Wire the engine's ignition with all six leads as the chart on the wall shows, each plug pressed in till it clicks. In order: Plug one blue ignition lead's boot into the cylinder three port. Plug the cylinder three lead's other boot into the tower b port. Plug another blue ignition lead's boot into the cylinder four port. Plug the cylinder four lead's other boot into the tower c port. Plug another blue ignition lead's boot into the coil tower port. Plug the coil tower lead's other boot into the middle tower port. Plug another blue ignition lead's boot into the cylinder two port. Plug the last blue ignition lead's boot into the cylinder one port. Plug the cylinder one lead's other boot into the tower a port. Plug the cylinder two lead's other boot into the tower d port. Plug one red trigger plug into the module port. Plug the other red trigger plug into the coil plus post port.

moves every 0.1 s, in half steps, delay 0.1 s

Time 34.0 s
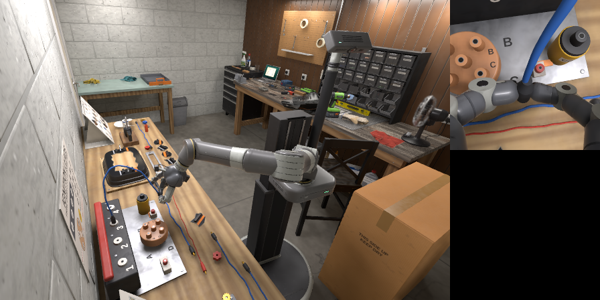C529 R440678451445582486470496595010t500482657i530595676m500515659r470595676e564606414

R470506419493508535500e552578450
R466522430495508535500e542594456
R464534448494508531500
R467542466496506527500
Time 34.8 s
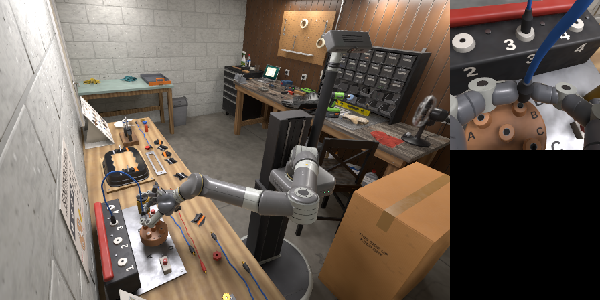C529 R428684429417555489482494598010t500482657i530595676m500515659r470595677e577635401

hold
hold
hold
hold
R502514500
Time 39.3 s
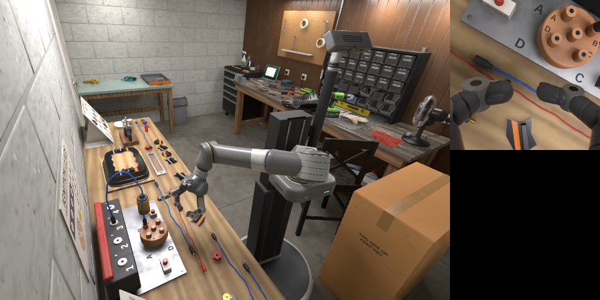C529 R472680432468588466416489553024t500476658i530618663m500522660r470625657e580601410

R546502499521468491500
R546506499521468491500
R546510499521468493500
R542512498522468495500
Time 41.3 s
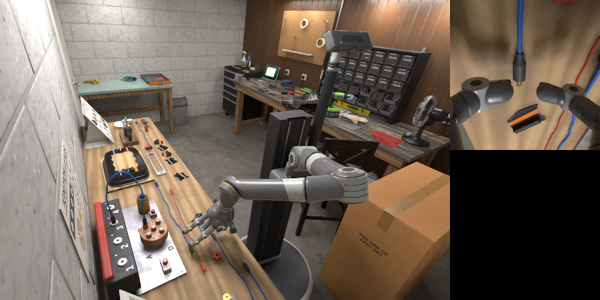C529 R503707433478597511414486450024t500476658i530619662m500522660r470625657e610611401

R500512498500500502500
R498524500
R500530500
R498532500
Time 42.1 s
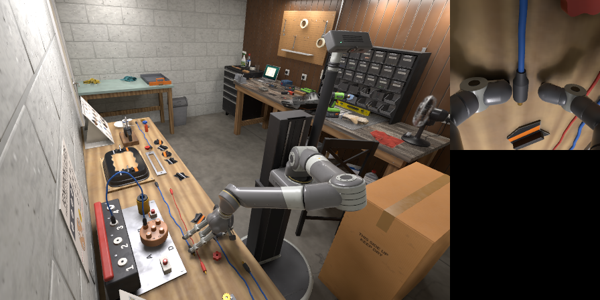C529 R503716432476596512415485450026t500474657i530620661m500524660r470625657e609617400

R500506500i500506495
Rt500498502i500506494
hold
Ri500504496
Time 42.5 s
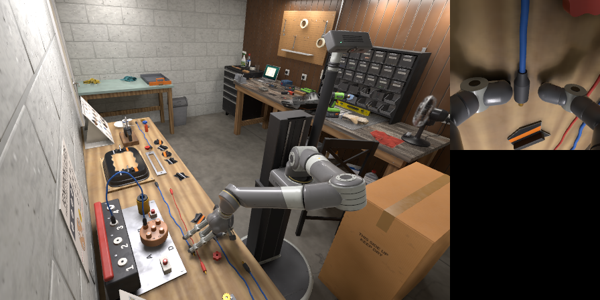C529 R503716432476596512415485450026t500475656i530623659m500524660r470625657e609617400

Rt500497503
Rt500503502i500503497m500495500
Ri500502498
Rt500504501m500495500
Rt500503501m500495500
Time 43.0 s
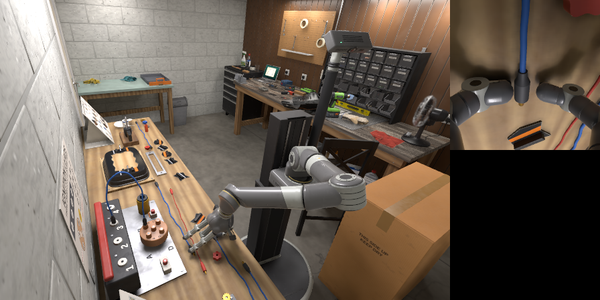C529 R503716433477596512415486450022t500476657i530622659m500521660r470625657e609617400

Rt500502501m500495500
Rt500502501m500495500
Rt500503501m500495500
Rt500501500m500497498r500500501
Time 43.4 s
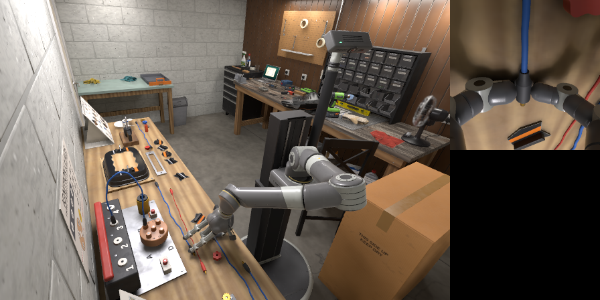C529 R503716432476596512415485450013t500479657i530622660m500515660r470625657e609617400

Rt500507497i500499500m500486492r500497503
Rt500513492i500496503m500477484r500493506
Rt500516491i500493506m500474482r500493506
Ri500491507m500475483r500492506
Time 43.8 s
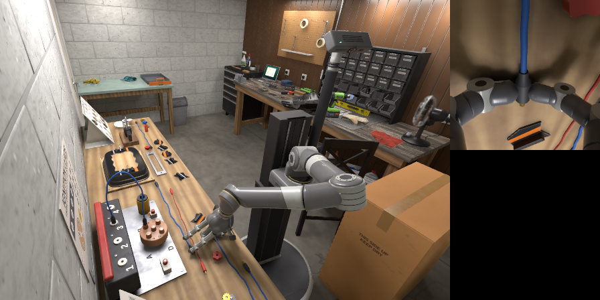C529 R502716432476596512415485450009t500481657i530620661m500513659r470622659e609617400

Rt500517490i500491507m500473482r500492506
Ri500490507r500492506
Ri500491506r500492505
Rt500517490r500492505
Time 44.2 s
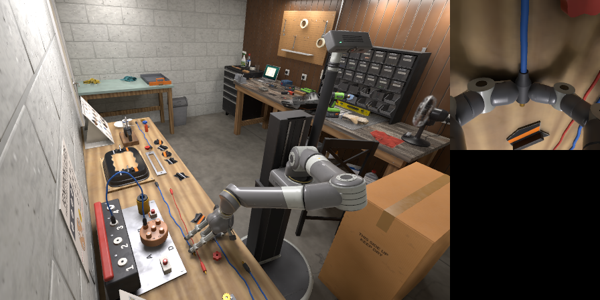C529 R502716432475596511415483450009t500481657i530618663m500513659r470611667e610617400

Rr500492505
Rr500492505
Rr500492504
R501492506499500494500
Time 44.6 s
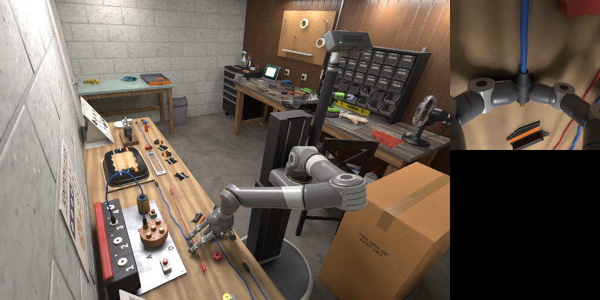C529 R502716432475596511415483450009t500481657i530617663m500513660r470603673e610617400

R502472512495500491500
R499450522488500488500i500492505r500496501e463438521
R496434531482500486500i500492505r500497501
R492424542478500485500i500492505
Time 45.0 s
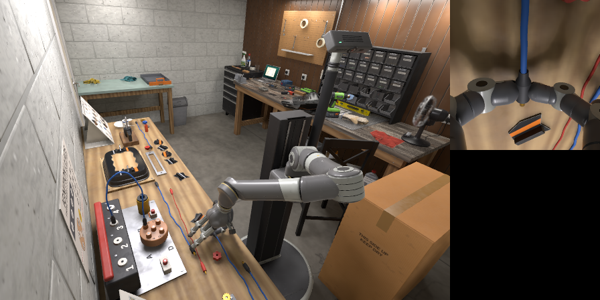C529 R503710434480598506414485451009t500481657i530610668m500513660r470596675e605609402

R487418554473500482500i500492505
R485418569471502480500i500492504e409394584
R481424577469504480500e404408594
R477436580471504482500e402436591
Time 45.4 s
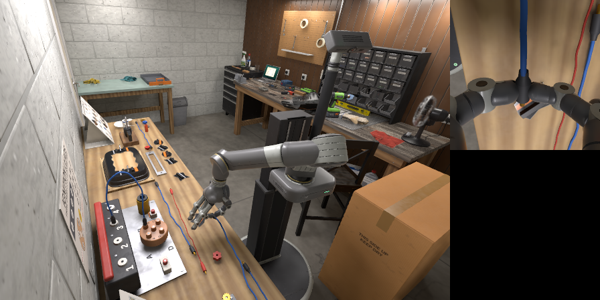C529 R501693445491599487412486454008t500481657i530600674m500513660r470594676e589586417

R475448578473504484500i500497501e405456584
R472458573474504486500e409466586
R469466569476504487500
R467470569478506487500
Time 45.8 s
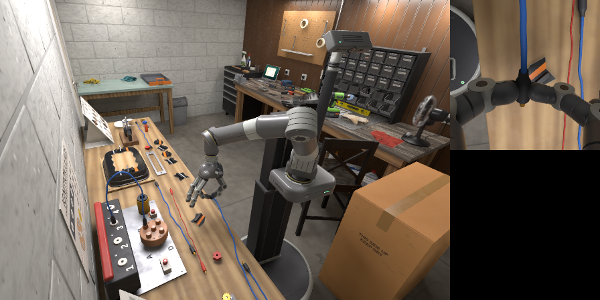C529 R496681461502594466410487459008t500481657i530595676m500513660r470594676e569574436

R465474566478506487500i500499501m500474483
R460476560476506489500t500515491m500476485r500499501e419516570
R456480559476508489500t500512494i500497501m500481489r500498501e417536554
R447482556476510489500t500509495m500484491e415548553
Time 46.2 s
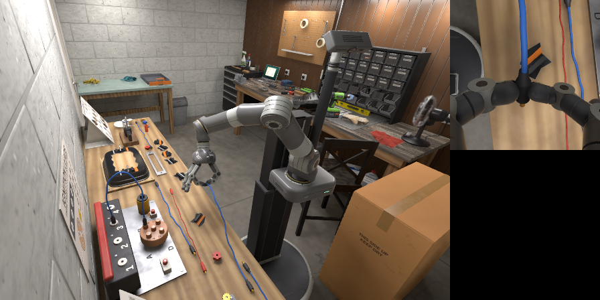C529 R487674477509585449407489466008t500481657i530594677m500513660r470594676e548576456

R437484553476512489500t500511494i500499500m500482490r500499500e419546570
R428486551474512490500t500513492i500502499m500479487r500501500e426542587
R415488542473516492500t500515491m500476485e431546595
R406490534471518494500t500516490m500474483e436556590
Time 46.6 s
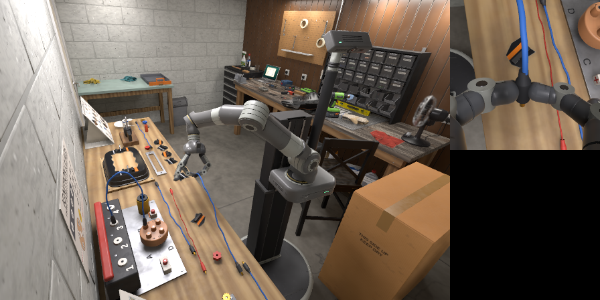C529 R472670488511574433403492476008t500481657i530593677m500513660r470594677e531586474

R400494520473520494500t500517489m500473481
R398496506475522495500t500519489m500472481
R398498492475524497500
R398498482477524497500
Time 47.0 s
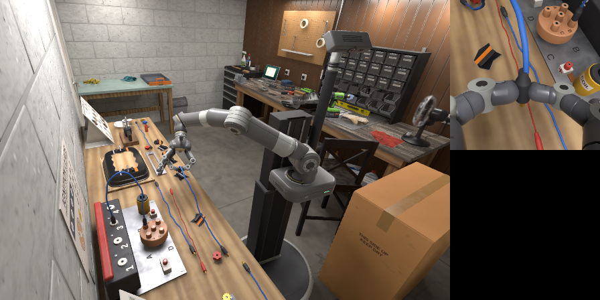C529 R453669492505561421401494489008t500481657i530594676m500513660r470594677e522597487

R401500472480524499500e467578509
R402502463480524501500e473580494
R406502453482526501500e477572483
R410500446482526503500e485560478
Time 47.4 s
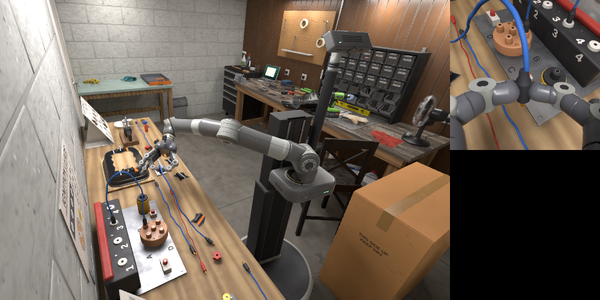C529 R431668487493548412400496506008t500482657i530594676m500513660r470594677e514615492

R412498438484526502500e492548471
R416500431484528502500e495538462
R421500424486528504500e496528454
R426504422486528504500
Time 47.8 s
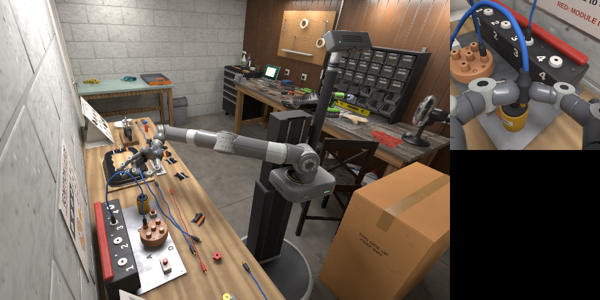C529 R409668473476536410403498525008t500482657i530594676m500513660r470594677e511629488

R432508417486528504500
R436516416486528504500
R444526419488526504500
R453534428490526503500
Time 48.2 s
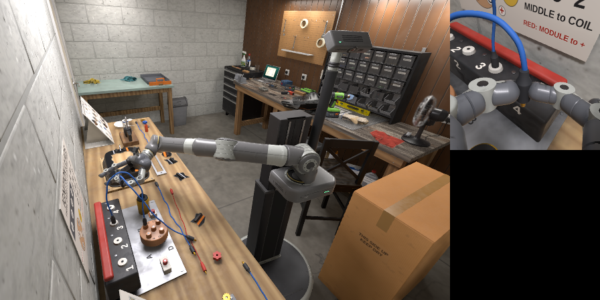C529 R396669459462527412408500540008t500482657i530594676m500513660r470594677e512631482

R465538440490522503500
R477536455492516503500e507518461
R488522475498510502500
R496506488
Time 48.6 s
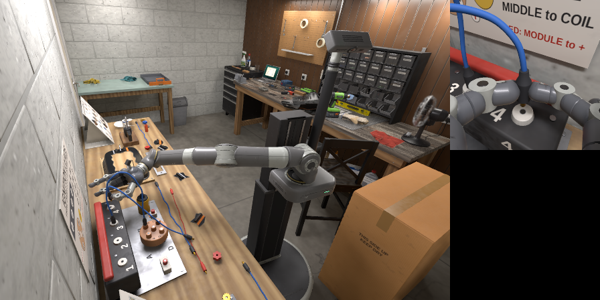C529 R387678446449520416415501552008t500482657i530594676m500513660r470594677e512635473

R499498496500504500500
Rt500515491i500499501m500476485r500499500
Rt500512493i500495502m500480489r500496501
Rt500508495m500485492
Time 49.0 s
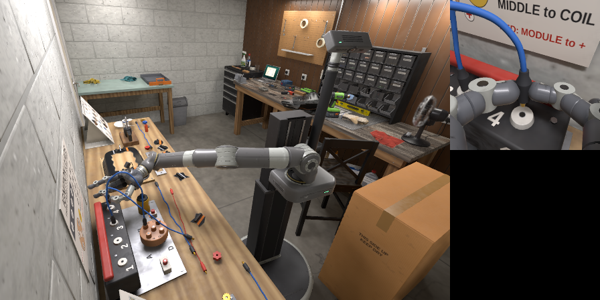C529 R387678446447520418416501554008t500482657i530594676m500513660r470594677e513635472

Ri500499501r500499500
Ri500502499r500502499
R502498498
Rt500509495i500502499r500503499
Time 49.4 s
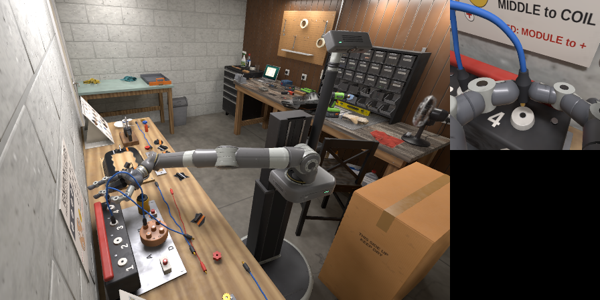C529 R387678445447520418416501554008t500481657i530592678m500513661r470592677e513634472

hold
hold
hold
hold
R500514502498498500500
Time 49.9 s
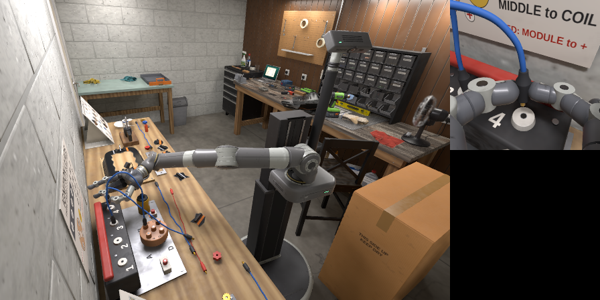C529 R387677445447520418416501554009t500481657i530594677m500513661r470594676e513634472

R499526504496498499500
R497526505t500510494i500501500m500484491
R500516502t500509495m500486492
R502510500
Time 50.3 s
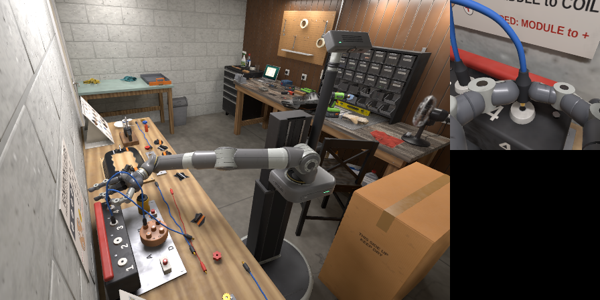C529 R386682446448519417415502553008t500481657i530594677m500513661r470594676e512638474

R500512500
R500516500
R500518500
R500522498t500511494m500483491
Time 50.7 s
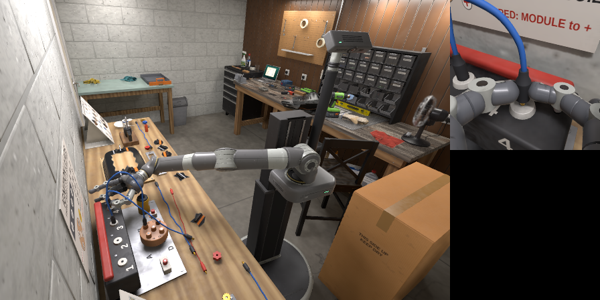C529 R387684446448519417415502553009t500481657i530595677m500513660r470594676e512639475

R498526498t500513493m500480489
R498530498t500514491m500477486
R500534498t500516490m500475484
R500526498t500518489m500473482
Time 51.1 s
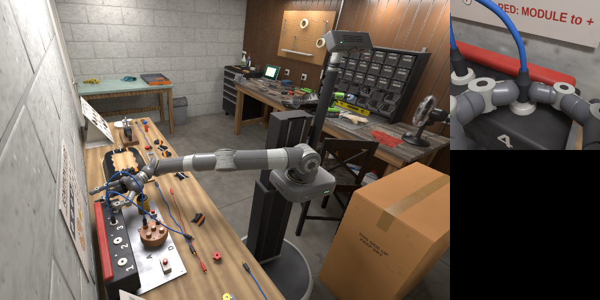C529 R387687446448518417415502553008t500482657i530595677m500513660r470594676e512642476

Rm500471480
hold
hold
R498514500t500509495m500484491
R498502500t500501500m500499500
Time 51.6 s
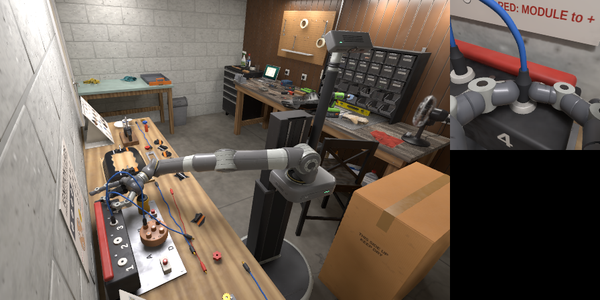C529 R387687445448518417415502553008t500482657i530595677m500513660r470594676e512642476

R500500498t500499500m500501500
Rt500497500m500503500
Rt500496500m500503500
Rt500493501i500509496m500508500r500509496
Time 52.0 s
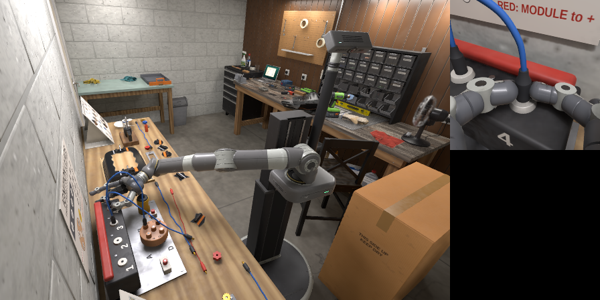C529 R387686446448519417416502554012t500480657i530595677m500515661r470594676e512641476

Rt500493501i500517491m500508500r500517491
R503498504t500497500i500517490m500505499r500517491
R510492517t500501500i500514491r500516489
R518484530502502500500i500512491r500515489e503478481
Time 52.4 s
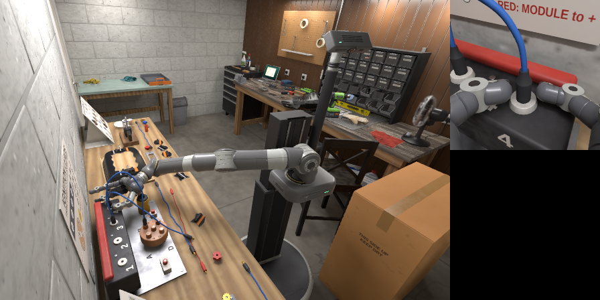C529 R387687446448519417415502553026t500474658i530611668m500523660r470610668e512640475

R531476534509506495500i500511491r500512491
R541470533519512489500i500506495
R550466527524516484500i500505496r500502498
R558468522526518482500i500505496m500499500r500502498
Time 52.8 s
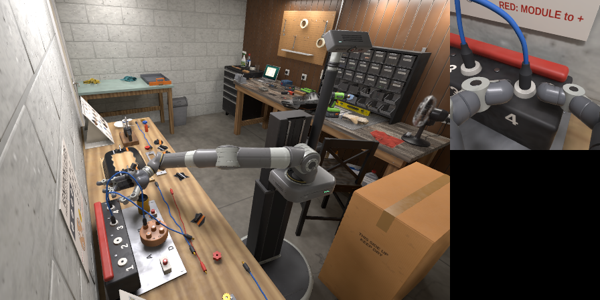C529 R393682453444526421419502558024t500476658i530620661m500523660r470623658e515630466

R562472513525518480500
R565476505525518478500e561436421
R566482497525518478500
R567488490525518476500r500503497
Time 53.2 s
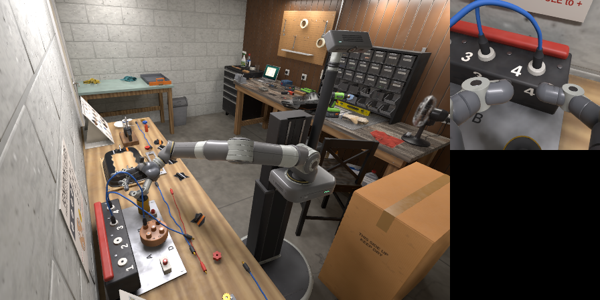C529 R408676456439550439430501571023t500476658i530624657m500522660r470622659e530609444

R569490486523518477500
R568494482523518477500
R568496478523518475500e573484433
R567500476521520475500e570496438
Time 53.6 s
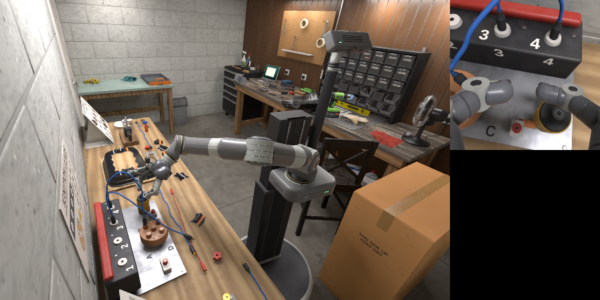C529 R423675453442569457440500580023t500476658i530625657m500522660r470622659e546603430

R567502474520520473500e567500444
R567504472518518473500e560506451
R565506473518520473500
R565512473518520471500
